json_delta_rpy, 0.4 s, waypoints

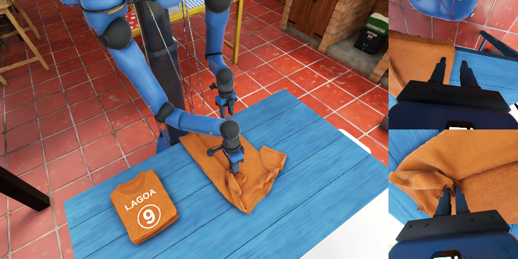R 528 -3 814, 21 1 -98, -97 14 -21, 16. L 273 142 833, 14 0 -99, 0 100 0, 36. Base. Camera 863 -331 1676, -56 27 -79, 51 86 -7

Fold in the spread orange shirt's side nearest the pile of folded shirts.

{"right": {"position": {"x": -6.3, "y": 4.2, "z": 25.1}, "rotation": {"roll": 0.1, "pitch": -1.4, "yaw": -0.3}}, "left": {"position": {"x": 0.0, "y": 0.1, "z": 0.0}}, "base": {"forward": -0.1, "left": 0.0, "turn_left": 0.0}}
